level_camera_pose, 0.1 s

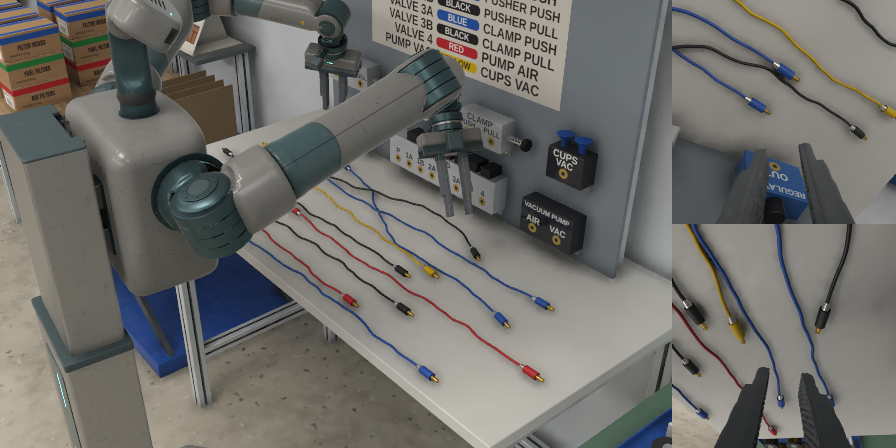R 228 859 1483, 10 82 -57, 98 1 19, 29. L -31 794 1913, -2 95 33, -95 -11 28, 30. Base. Camera 979, -2 51 86, 100 3 0
R557715621510582443598501519029 L492698728498595533405489528030 B500500500

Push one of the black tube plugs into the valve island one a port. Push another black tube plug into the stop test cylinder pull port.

R560719623511582444598500519029 L484706739494591541401490508030
